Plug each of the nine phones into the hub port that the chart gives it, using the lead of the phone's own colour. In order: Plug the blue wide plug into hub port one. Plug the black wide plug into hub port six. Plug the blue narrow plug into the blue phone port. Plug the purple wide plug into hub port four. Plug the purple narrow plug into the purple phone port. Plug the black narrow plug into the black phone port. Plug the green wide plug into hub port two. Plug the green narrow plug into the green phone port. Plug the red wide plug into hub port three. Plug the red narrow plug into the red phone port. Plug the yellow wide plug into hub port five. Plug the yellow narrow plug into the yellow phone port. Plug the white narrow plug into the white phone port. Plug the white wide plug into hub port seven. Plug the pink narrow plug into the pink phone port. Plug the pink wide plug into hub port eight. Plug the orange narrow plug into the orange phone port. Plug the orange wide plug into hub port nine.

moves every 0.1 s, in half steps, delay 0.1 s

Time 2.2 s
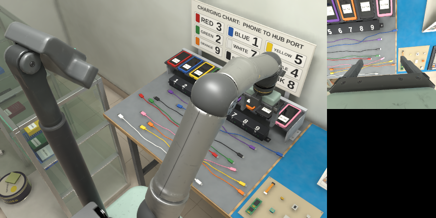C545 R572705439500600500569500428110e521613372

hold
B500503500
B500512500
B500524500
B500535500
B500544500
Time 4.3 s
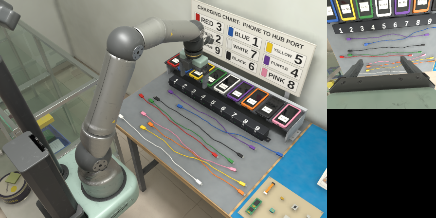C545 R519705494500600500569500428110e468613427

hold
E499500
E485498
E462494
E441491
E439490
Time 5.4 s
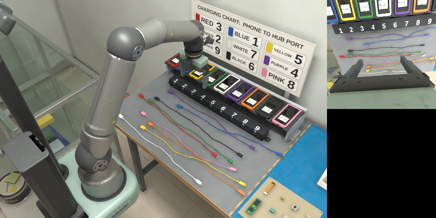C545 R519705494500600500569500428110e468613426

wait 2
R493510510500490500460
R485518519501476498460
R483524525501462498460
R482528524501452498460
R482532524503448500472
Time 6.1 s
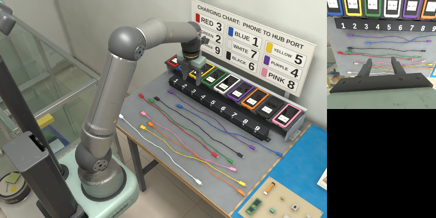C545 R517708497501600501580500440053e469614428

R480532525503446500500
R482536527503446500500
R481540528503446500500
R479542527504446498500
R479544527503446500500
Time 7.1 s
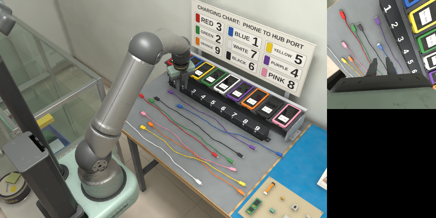C545 R506729511498600506594500534025e482624436

R485550519503448500500
R487556517503454502500
R491558515502464501500
R491552511500478500500
R494540505
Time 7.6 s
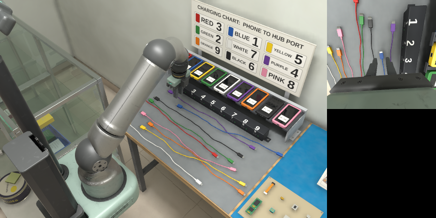C545 R502744516494600506568500573025e490634441

R499522502
hold
hold
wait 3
R501500498
hold
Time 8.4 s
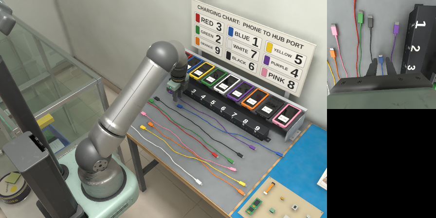C545 R501751517494600505563500577025e492637444

hold
hold
R504512495
R507526490502498501500
R509538489e521522499
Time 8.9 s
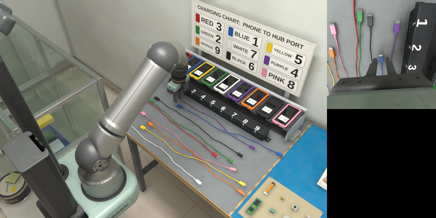C545 R502753516493600505563500578025e492638444

R509540489
R505532494
R502524497
R501514498
hold
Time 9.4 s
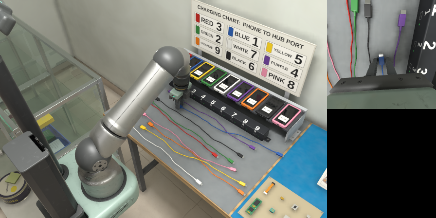C545 R504762514493600506563500578025e496643444

hold
hold
R499500502500500500476
hold
R500500500
hold
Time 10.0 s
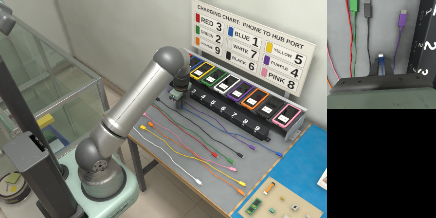C545 R504762514493600506563500578015e496643445

R492490507
R475474519
R453462537500502500500
R432458556500504500500
R424464563500516500500
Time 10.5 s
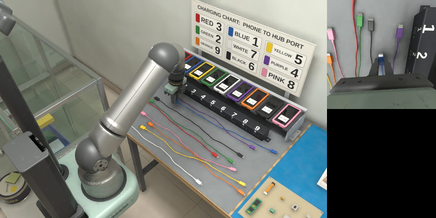C545 R496756520493600506564500577015e492640446

R430472555500536500500
R442478546500550500500
R453484537500556500500
R457488533500556500500
R460488532500556500500
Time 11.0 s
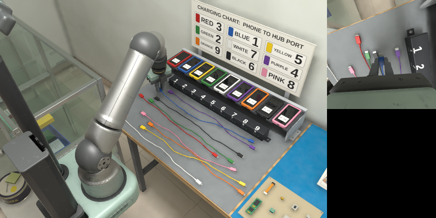C545 R479749534496600508589500546015e478636456

R462486533500556500500
R460486532500556500500
R465488526500546500500
R477490517500532500500
R488494509500522500500
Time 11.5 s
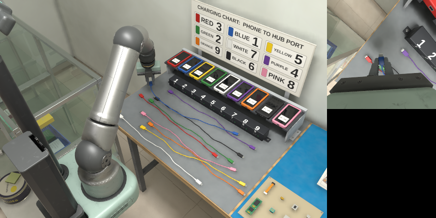C545 R469746542500600509600500500015e465634463

R498496503500514500500
R506498495500514500500
R517500485500524500500
R526504477500536500500
R534508473500544500500
